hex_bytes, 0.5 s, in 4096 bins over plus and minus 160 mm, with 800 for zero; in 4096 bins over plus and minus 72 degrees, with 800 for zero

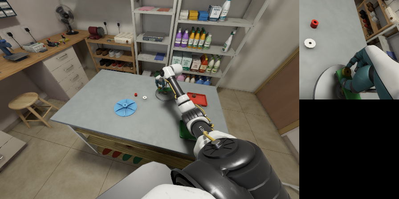R 88 541 644, 6 100 3, -66 1 75, 17, tips 15 24 125, 16 69 125, 7 44 73, -10 40 66, -21 39 60. Base. Head -33 45. Camera 1460, 1 73 69, 100 -1 0

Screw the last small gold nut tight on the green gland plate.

7FD80980C7ED83A4BCD4D8008008008008008007F47FF80A800800800800800800800800800800800
